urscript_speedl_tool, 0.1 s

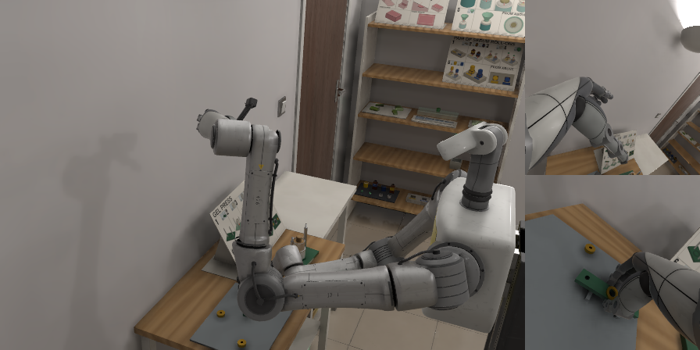R 8 1220 1477, 0 100 0, -91 0 41, 24, tips 15 31 133, 25 71 135, 7 71 134, -11 44 69. L -63 485 1257, 39 45 80, 85 15 -50, 104, tips 9 10 133, 25 -112 135, 7 -113 135, -11 -113 131. Base. Camera 1252, 1 44 90, 100 -3 0

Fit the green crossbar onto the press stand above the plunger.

speedl(in_tool([-0.002, 0.001, -0.013, 0.00, 0.00, 0.00]), a=5) # right
rq_move(233) # right
set_thumb([0.000, 0.000, 0.000]) # right
set_index([0.000, 0.000, 0.000]) # right
set_middle([0.000, 0.000, 0.000]) # right
set_ring([0.000, 0.000, 0.000]) # right
speedl(in_tool([0.000, 0.000, 0.000, 0.00, 0.00, 0.00]), a=5) # left
rq_move(0) # left
set_thumb([0.000, 0.000, 0.000]) # left
set_index([0.000, 0.000, 0.000]) # left
set_middle([0.000, 0.000, 0.000]) # left
set_ring([0.000, 0.000, 0.000]) # left
set_base([0.000, 0.000, 0.00])
